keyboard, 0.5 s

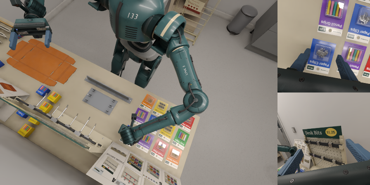R -379 467 388, 17 -1 -98, -98 -1 -17, 110. L 33 825 117, 10 97 21, 90 0 -44, 66. Base. Camera 878, 8 91 40, 100 -9 0

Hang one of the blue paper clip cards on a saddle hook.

L> a4 f16 s2 e1 l1
